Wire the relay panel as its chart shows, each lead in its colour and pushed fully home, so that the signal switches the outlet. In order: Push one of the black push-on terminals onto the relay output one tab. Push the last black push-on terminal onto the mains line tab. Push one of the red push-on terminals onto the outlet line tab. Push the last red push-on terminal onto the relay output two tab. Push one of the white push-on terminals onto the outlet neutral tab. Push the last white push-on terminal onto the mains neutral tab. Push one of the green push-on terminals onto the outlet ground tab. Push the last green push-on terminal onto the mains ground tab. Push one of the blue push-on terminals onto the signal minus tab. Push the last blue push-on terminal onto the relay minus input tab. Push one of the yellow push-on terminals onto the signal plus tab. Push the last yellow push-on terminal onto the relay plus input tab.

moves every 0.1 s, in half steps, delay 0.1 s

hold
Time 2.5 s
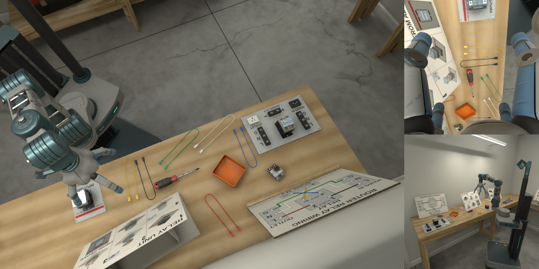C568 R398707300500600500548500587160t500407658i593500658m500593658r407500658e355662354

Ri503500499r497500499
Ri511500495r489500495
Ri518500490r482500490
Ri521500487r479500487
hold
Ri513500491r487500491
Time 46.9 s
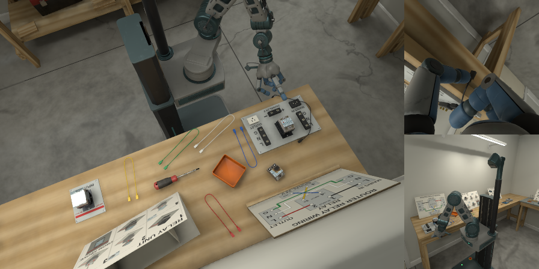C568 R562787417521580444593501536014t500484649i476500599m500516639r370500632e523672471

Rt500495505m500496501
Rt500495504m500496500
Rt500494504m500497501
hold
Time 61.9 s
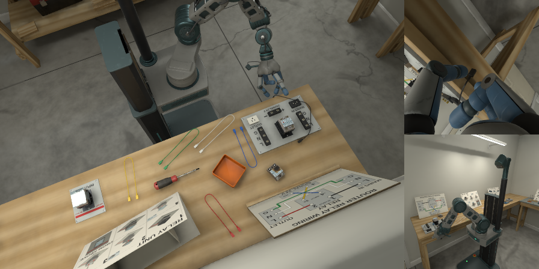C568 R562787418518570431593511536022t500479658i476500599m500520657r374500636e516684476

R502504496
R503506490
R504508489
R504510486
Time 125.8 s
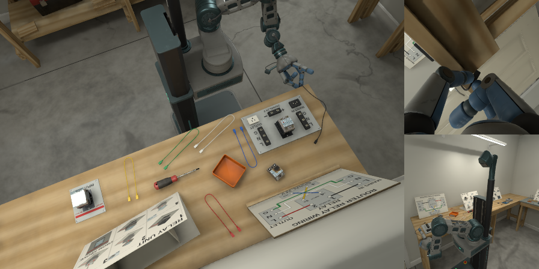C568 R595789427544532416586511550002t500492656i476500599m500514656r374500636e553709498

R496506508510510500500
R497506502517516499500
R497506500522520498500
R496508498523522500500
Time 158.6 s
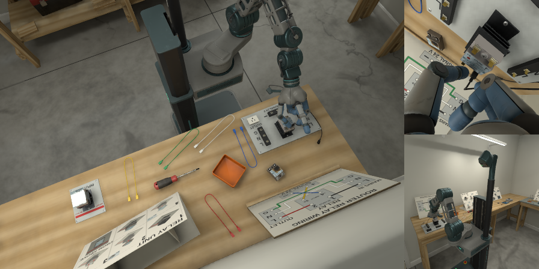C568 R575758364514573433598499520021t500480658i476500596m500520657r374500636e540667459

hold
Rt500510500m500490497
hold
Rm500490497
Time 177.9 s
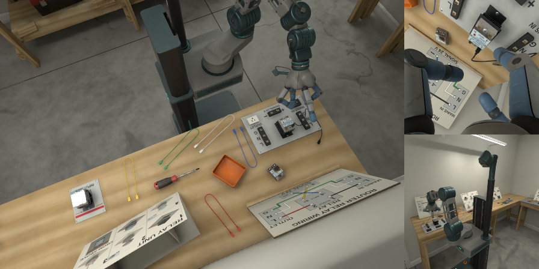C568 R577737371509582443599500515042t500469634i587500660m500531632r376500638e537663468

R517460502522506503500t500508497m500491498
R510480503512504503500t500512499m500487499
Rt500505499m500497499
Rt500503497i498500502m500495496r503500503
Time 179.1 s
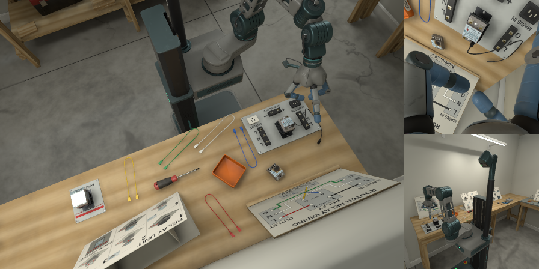C568 R580730371505589455600497506014t500483626i623500639m500516626r377500639e542664462

R508504494503524485500
R511504494503530482500
R511504491504536479500
R513504490504540476500
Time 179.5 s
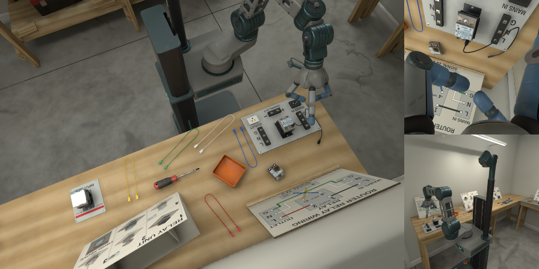C568 R582731370507590456598485485015t500483628i624500638m500517628r376500638e542664461

R513506490507544474500
R514506489508548471500
R516506488509552470500
R517506489511556468500
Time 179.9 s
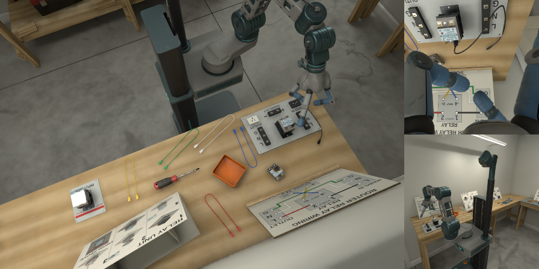C568 R585732368510590458583469453015t500483628i624500638m500517628r376500638e544664458

R516508488511560466500
R517508486511562466500
R517506486513564464500
R517508486515566465500
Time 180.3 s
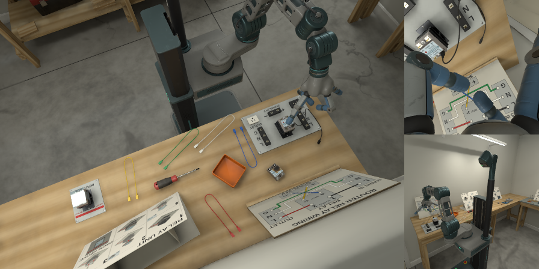C568 R589734365513591460545459421015t500483628i624500638m500517628r376500638e545665454

R517508486517568464500
R516508488517568464500
R516506488517568464500
R516506488518570465500
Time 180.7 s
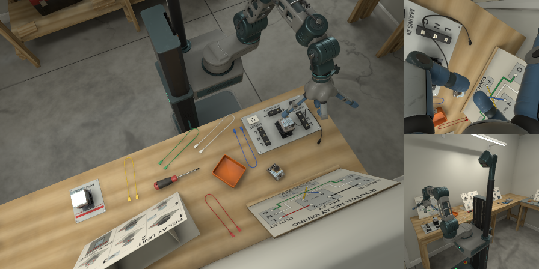C568 R592736363518591463490465407015t500483628i624500638m500517628r376500638e547666450

R516506488521570465500e503492475
R516508488522568467500e503490475
R513506484521568468500
R511506488522566470500
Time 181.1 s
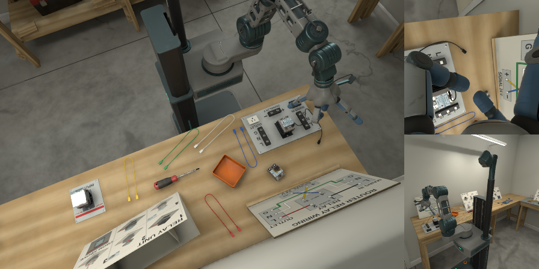C568 R596737360522592467439487422015t500483628i624500638m500517628r376500638e548665445

R512504493522564470500
R510504490522562473500
R510504490520558474500
R508506491520554477500
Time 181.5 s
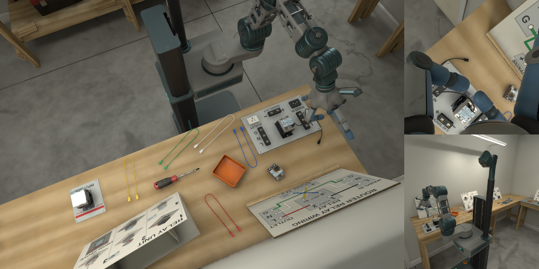C568 R598738358526592470410512458015t500483628i624500638m500517628r376500638e549666441

R509506493519550479500
R508504494519546479500
R505502493516544482500
R505502493516538485500
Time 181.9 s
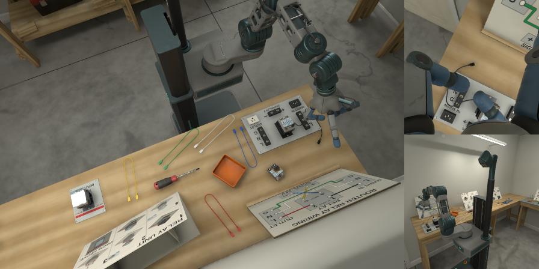C568 R600739356530592473405530496015t500483628i624500638m500517628r376500638e549666438

R506502495513532487500
R503502495511528488500
R503500498511522491500
R502500499508516494500
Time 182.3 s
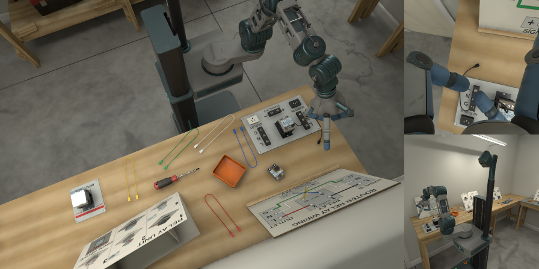C568 R601739355531591474410537521015t500483628i624500638m500517628r376500638e549667435

R500502497505512496500
R500500500
hold
hold
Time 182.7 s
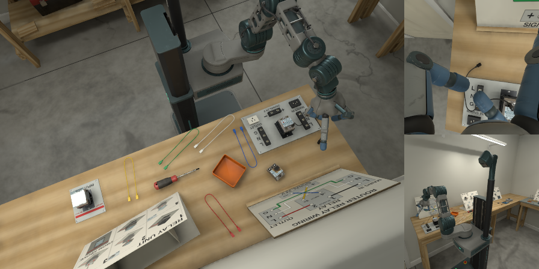C568 R601739355532591475412538529015t500483628i624500638m500517628r376500638e549667434

Ri503500497r498500498
Ri492500506
Ri486500511r498500498
hold
Ri486500510
Ri485500509
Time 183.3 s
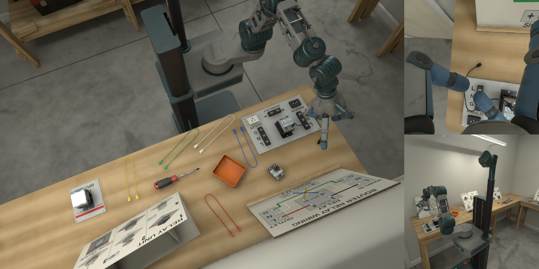C568 R601739355532591475412538528015t500483628i614500646m500517628r374500636e549667434

Ri485500508
Ri484500508
Ri484500507
Ri484500506
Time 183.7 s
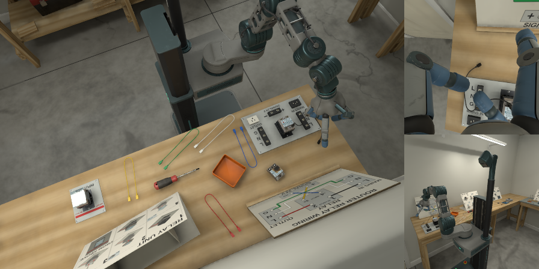C568 R601739355532591475412538528015t500483628i597500656m500517628r374500636e549667434

Ri483500505
Ri483500504
Ri483500504
R500504500503500500500i483500503
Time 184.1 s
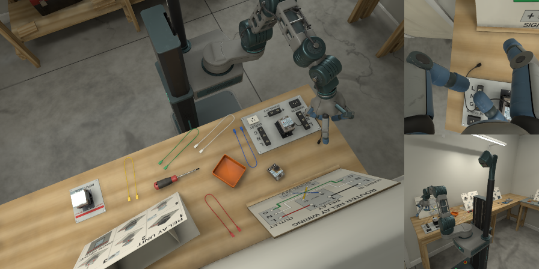C568 R601739355532591475412538528015t500483628i578500663m500517628r374500636e549667434

R502512499504500502500i483500502
R502518499505500503500i483500501
R503520500507500505500i483500500
R504526502508500507500i483500499
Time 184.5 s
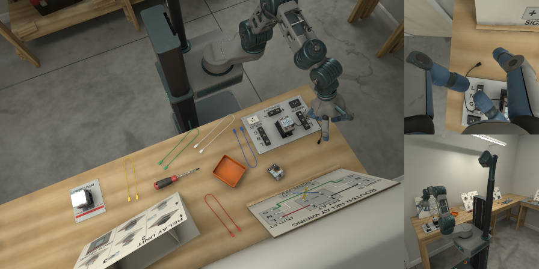C568 R601742355531592477412536529015t500483628i559500666m500517628r374500636e550668433

R506536501512500508500i483500499
R507542499514498512500i483500498
R506544498514498512500i483500497
R507546499514500512500i484500496
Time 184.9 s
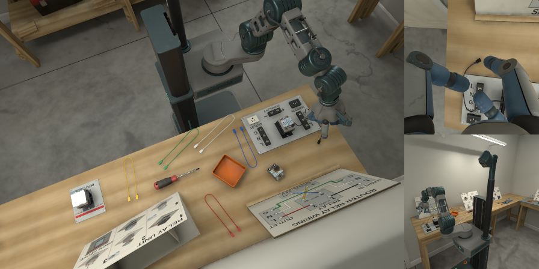C568 R602749355525596485409528532015t500483628i539500665m500517628r374500636e553670427

R506548501514500512500i484500495
R506548501517498512500i484500495
R507546499517500512500i485500494
R507546499514500512500i485500493
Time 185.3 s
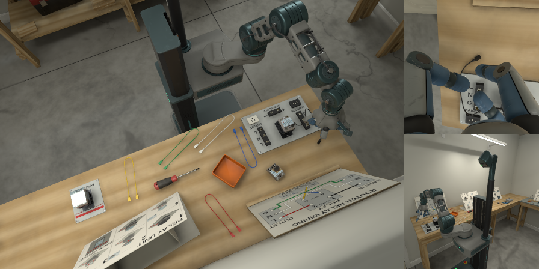C568 R603759356516599496407516533015t500483628i520500660m500517628r374500636e558675418

R506546501513498510500i485500492
R503540500513498510500i486500492
R504530499511500507500i486500491
R504524499507500505500i487500491
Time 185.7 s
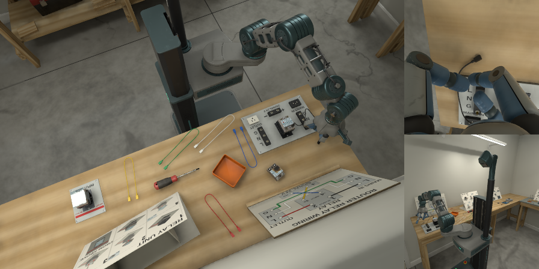C568 R604768356508599507406505534015t500483628i503500652m500517628r374500636e563681409

R503520500505500503500i487500490
R500514500505500503500i488500489
Ri489500490
Ri492500491
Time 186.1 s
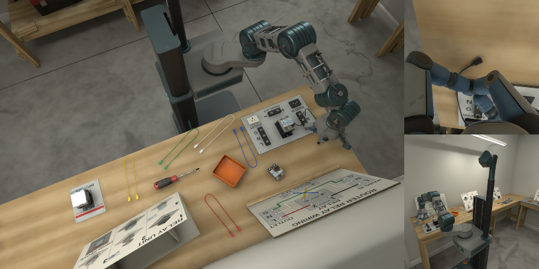C568 R605772356505599512406500534015t500483628i488500641m500517628r374500636e565684405

Ri494500492
Ri496500493
Ri496500494
Ri496500493
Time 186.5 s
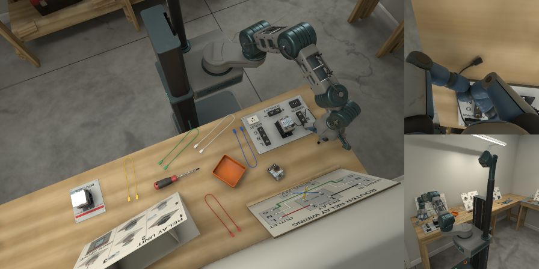C568 R605773356504599512406500534016t500483628i482500633m500517628r374500636e565684405

Ri497500494
Ri497500494
Ri498500494
R502500499i498500494
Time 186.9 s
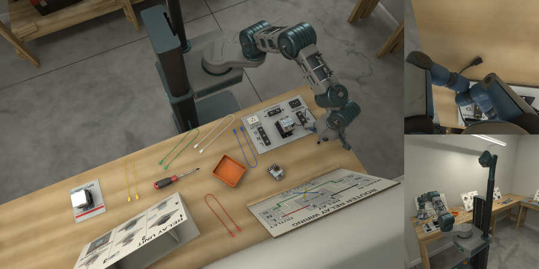C568 R605773356504599512406500534016t500483628i479500627m500517628r374500636e565684405

R500506497i499500494
R501516494500498500500i499500494
R501530489500496500500i499500494
R500540484498494501500i499500494
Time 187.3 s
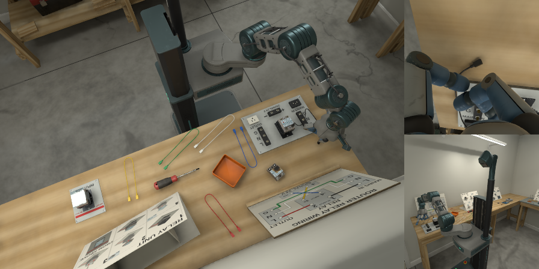C568 R605774355504599512406500534015t500483628i477500620m500517628r374500636e565685404

R500544484498494501500i499500494
R501540489499494498500i499500494
R502534493i499500494
R500526497i500500494
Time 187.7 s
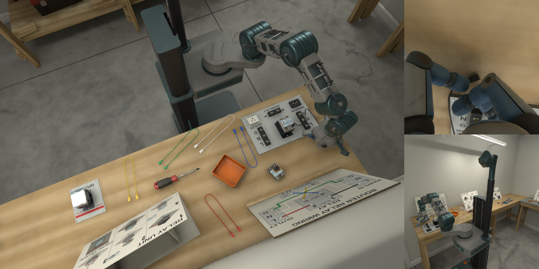C568 R605783352504599512404500530015t500483628i476500613m500517628r374500636e567690400

R500518500i500500495
R500510500i500500495
Ri500500495
Ri501500495
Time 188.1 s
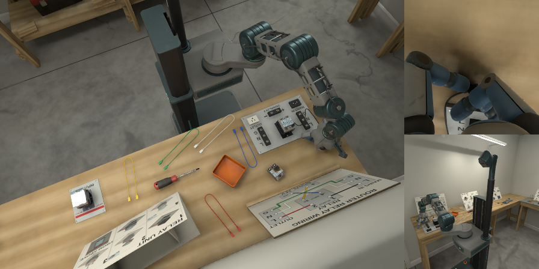C568 R605787352504599512404500529015t500483628i475500607m500517628r374500636e567691399

Ri501500495
Ri501500495
hold
hold
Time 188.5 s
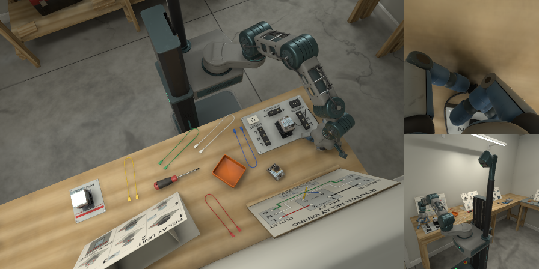C568 R605787352504599511404501529015t500483628i476500600m500517627r374500636e567691399

Ri500500499
Ri500500499
hold
hold
Rt500503502m500498501
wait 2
Rt500503501
Rt500503501
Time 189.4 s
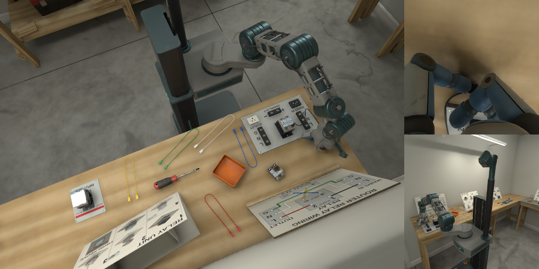C568 R605787352504599511404501529010t500486628i476500599m500515628r374500636e567691399

Rm500499500
Rt500503501
Rt500503501
hold
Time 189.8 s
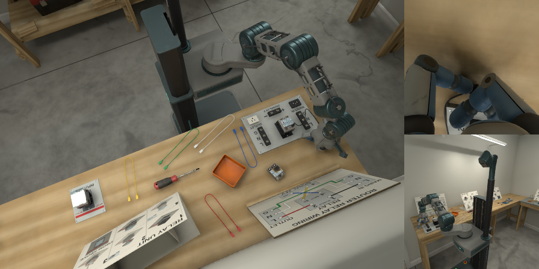C568 R605787352504599511404501529006t500490629i476500599m500515628r374500636e567691399

Rt500503501
Rt500503501
hold
hold
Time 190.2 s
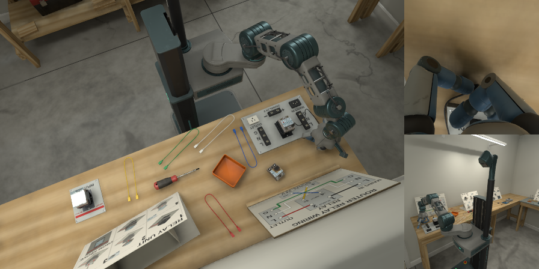C568 R606786352504599511404501529005t500492630i476500599m500515629r374500636e567691399

Rt500502501
hold
hold
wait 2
R497502502
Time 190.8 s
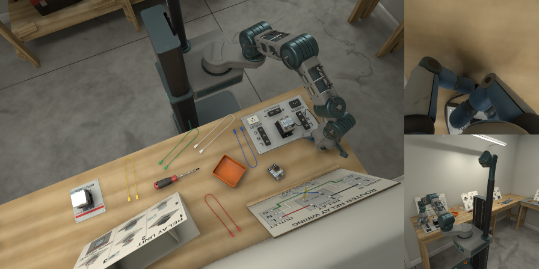C568 R606786352504599511404501529004t500492631i476500599m500516629r374500636e567691399

R497496502
R498490501
R500480500
R500472500m500499500
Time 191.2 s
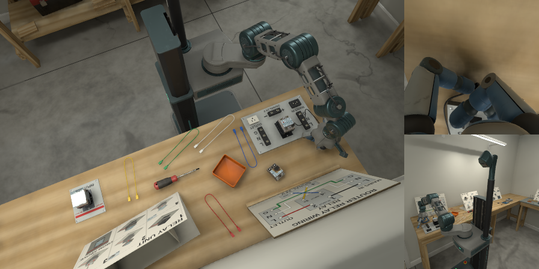C568 R605785352504599511404500529003t500493632i476500599m500515629r374500636e567691400

R500468500t500501500m500499500
R500470500
R499476498
R499484498t500501500m500499500
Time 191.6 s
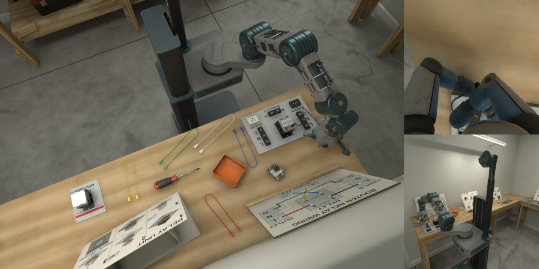C568 R605779352504599511404501529002t500494632i476500599m500514629r374500636e566688401

R500492500
Rm500498500
Rt500501500
hold
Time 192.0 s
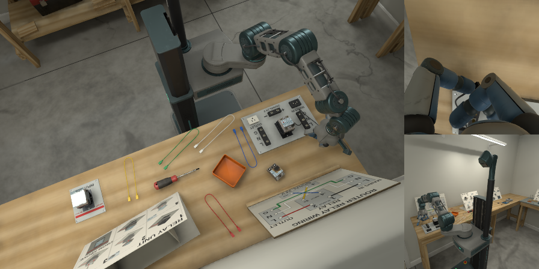C568 R605777352504599511404501529001t500494632i476500599m500514629r374500636e566687401

Rm500499500
R501494502499496498500
R502484503495488497500
R505470509488476494500
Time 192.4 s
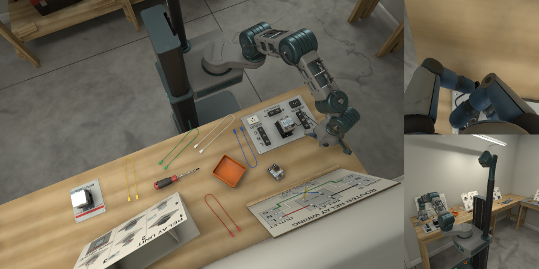C568 R605777352504599511404501528001t500494633i476500599m500513630r374500636e566687401

R507454515483464491500
R511440520477454487500
R512434521473450488500
R511436524473444491500
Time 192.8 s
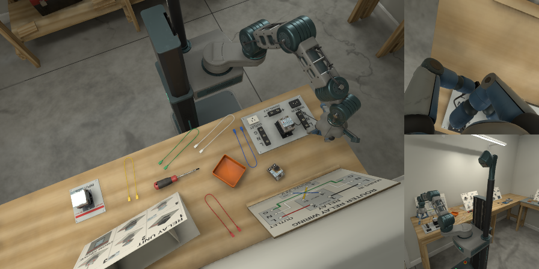C568 R607768354510600501401510503001t500494633i476500599m500513630r374500636e563680411

R514442530475438494500
R515452534478432497500
R515464542480426501500
R516472546482422504500
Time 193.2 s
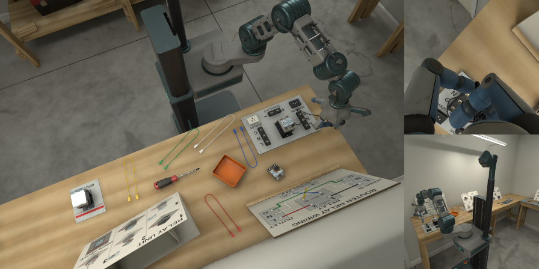C568 R610755360518598489410511458001t500494633i476500599m500513630r374500636e559672425

R516474546484422505500
R517474548484420505500
R517474548481420505500
R517474548481420505500
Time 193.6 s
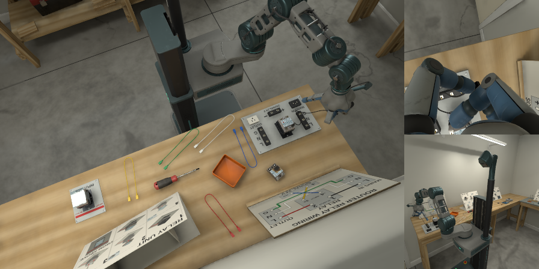C568 R613750370522597487447501415001t500494633i476500599m500513630r374500636e557669434

R516474546481420505500
R513478546479420506500
R506484546476420509500
R499490547476422514500
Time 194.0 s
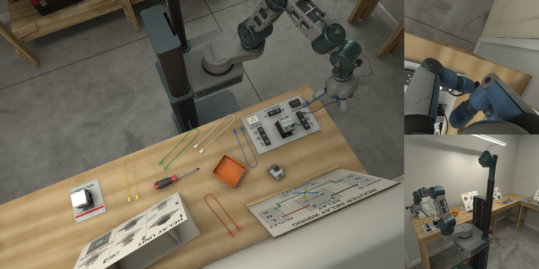C568 R617744380526596487504485401001t500494633i476500599m500513630r374500636e554666441

R491498543474422518500
R488504543473422521500
R487506541475424523500
R485506542474424526500
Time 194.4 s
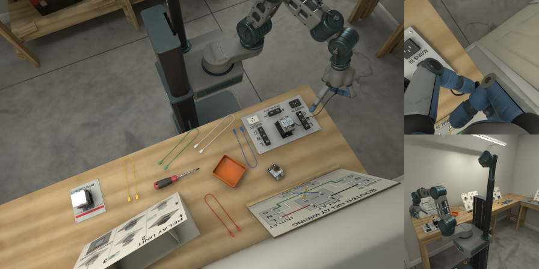C568 R615744389524596483558472424001t500494633i476500599m500513630r374500636e551664450

R484506541474422526500
R484504541477422526500
R484506541478422527500
R484508541480426529500
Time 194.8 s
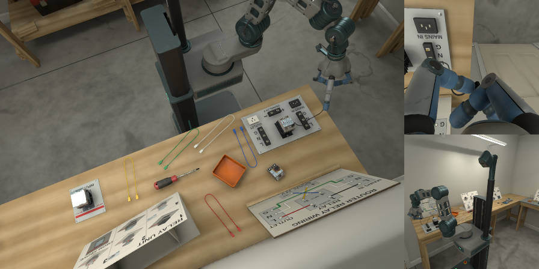C568 R612745397518596478593476473001t500494633i476500599m500513630r374500636e548663458

R486506540482430529500
R488504533484440525500
R492504522489456519500e497500522
R496502514493476511500
